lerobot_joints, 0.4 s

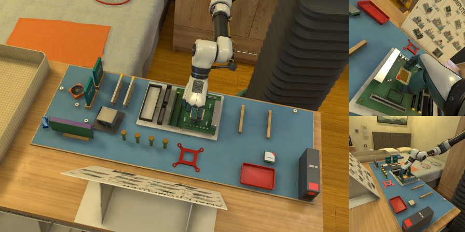R joints -3 47 90 39 -51 13, 432 -510 44, 0 0 -100, 98 -17 0, 56, tips 15 11 124, 24 81 125, 6 82 125, -10 40 66, -21 39 59. Torso joints 454. Base. Camera 1170 -627 1113, -55 3 -83, -2 100 5
{"j1.pos": -3.3, "j2.pos": 46.9, "j3.pos": 90.2, "j4.pos": 39.0, "j5.pos": -50.6, "j6.pos": 13.2, "grip.pos": 58, "thumb_x.pos": 14.9, "thumb_y.pos": 10.9, "thumb_z.pos": 124.3, "index_x.pos": 23.6, "index_y.pos": 81.3, "index_z.pos": 125.3, "middle_x.pos": 6.5, "middle_y.pos": 82.4, "middle_z.pos": 125.0, "ring_x.pos": -9.9, "ring_y.pos": 40.3, "ring_z.pos": 66.0, "little_x.pos": -21.3, "little_y.pos": 38.8, "little_z.pos": 59.5, "t1.pos": 454.1, "forward.pos": 0.0, "left.pos": 0.0, "turn_left.pos": 0.0}

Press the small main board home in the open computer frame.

{"j1.pos": -3.6, "j2.pos": 46.8, "j3.pos": 90.5, "j4.pos": 38.6, "j5.pos": -50.1, "j6.pos": 13.5, "grip.pos": 59, "thumb_x.pos": 15.0, "thumb_y.pos": 10.9, "thumb_z.pos": 124.4, "index_x.pos": 24.1, "index_y.pos": 82.1, "index_z.pos": 125.4, "middle_x.pos": 6.4, "middle_y.pos": 83.7, "middle_z.pos": 125.9, "ring_x.pos": -9.9, "ring_y.pos": 40.1, "ring_z.pos": 65.7, "little_x.pos": -21.1, "little_y.pos": 38.8, "little_z.pos": 59.0, "t1.pos": 453.9, "forward.pos": 0.1, "left.pos": 0.0, "turn_left.pos": 0.0}
